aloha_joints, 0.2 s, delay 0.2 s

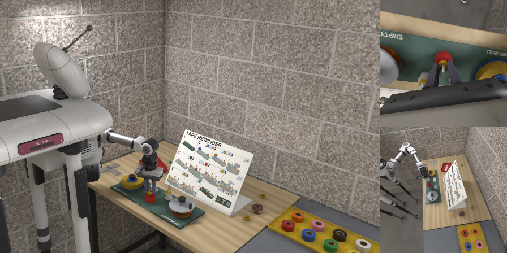R joints -68 93 93 137 90 86 87, 569 -4 71, 0 0 -100, -40 92 0, 22. Torso joints 642. Base. Camera -455 -1160 996, 69 62 -36, 68 -73 3
[-1.184, 1.621, 1.617, 2.396, 1.574, 1.502, 1.523, 0.20, 0.642, 0.000, 0.000, 0.000]

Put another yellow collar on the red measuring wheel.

[-1.182, 1.608, 1.653, 2.394, 1.610, 1.487, 1.522, 0.00, 0.642, 0.000, 0.000, 0.000]
